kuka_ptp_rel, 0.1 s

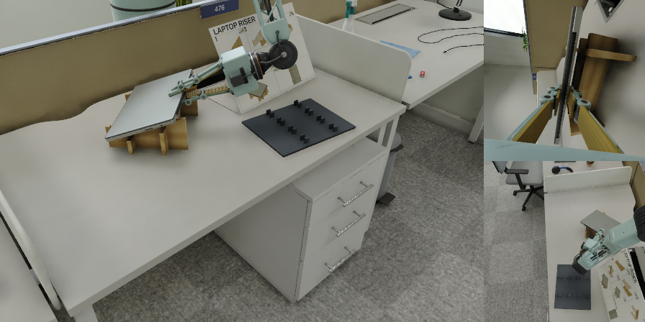R joints 2 69 80 -56 87 68, 767 -306 130, -48 -82 -32, 22 24 -94, 17. Torso joints 156. Camera 1741 -856 718, -61 51 -61, 63 77 0

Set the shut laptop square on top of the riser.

PTP_REL {A1 -0.19, A2 1.15, A3 -1.03, A4 -0.40, A5 1.42, A6 -0.14}
GRIP(0.4)
